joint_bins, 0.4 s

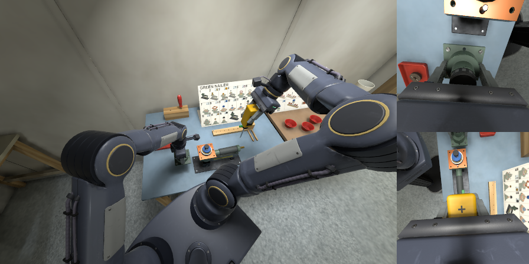R joints -7 -20 -57 96 -7 88 -113, 192 -478 1165, 20 36 -91, 87 -49 -1, 42. L joints -55 65 -2 83 -13 49 -56, 340 -198 929, 0 0 -100, -87 49 0, 68. Torso joints 583. Base. Head -41 53. Camera 28 -51 1589, 46 -39 -80, -65 -76 0

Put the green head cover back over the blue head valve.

128 128 128 128 128 128 128 74 109 110 132 102 137 175 136 134 128 128 128 128 128 128
